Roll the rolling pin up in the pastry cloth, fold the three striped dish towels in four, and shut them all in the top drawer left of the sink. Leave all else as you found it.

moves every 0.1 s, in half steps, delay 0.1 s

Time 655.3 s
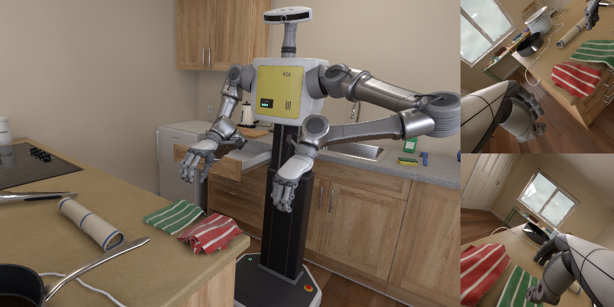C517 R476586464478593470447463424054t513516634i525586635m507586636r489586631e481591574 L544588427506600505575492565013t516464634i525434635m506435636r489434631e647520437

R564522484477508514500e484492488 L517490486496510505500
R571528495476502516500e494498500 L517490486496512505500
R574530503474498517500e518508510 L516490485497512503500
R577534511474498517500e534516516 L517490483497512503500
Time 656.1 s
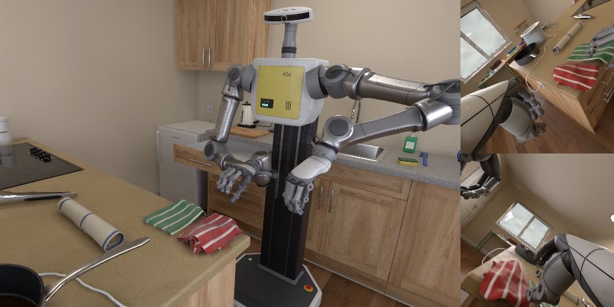C517 R506600462454568442458426447054t513516634i525586635m507586636r489586631e487593575 L551585419501600500586499551013t516464634i525434635m506435636r489434631e656511441

R544564519476498519500 L512498476500518500500
R532568515477500517500 L511498478500518500500
R507560495484500513500 L507496485499514502500
R484546478492500506500 L504498495500508500500
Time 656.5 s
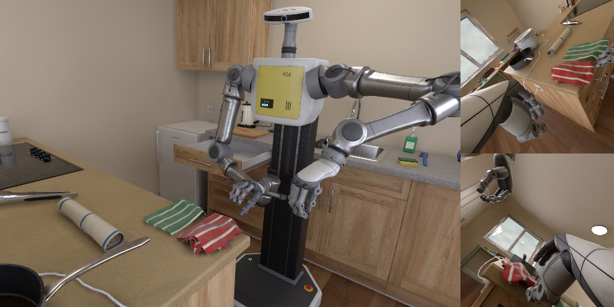C517 R514613464446549431470413461054t513516634i525586635m507586636r489586631e493594575 L553585413500600500592500540013t516464634i525434635m506435636r489434631e658506441

R483524480
hold
hold
L502496504
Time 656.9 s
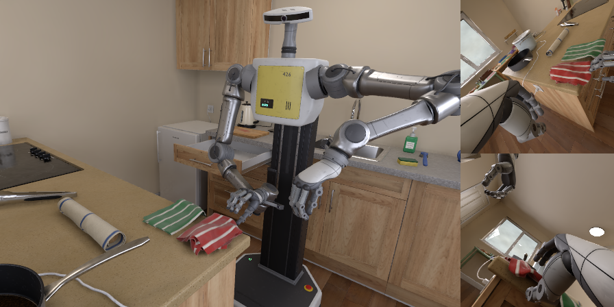C517 R511617460445547430471412463054t513516634i525586635m507586636r489586631e494594571 L553585413500600500593500538013t516464634i525434635m506435636r489434631e658504441

hold
hold
R497498503 L497498503
R496498505 L496498505
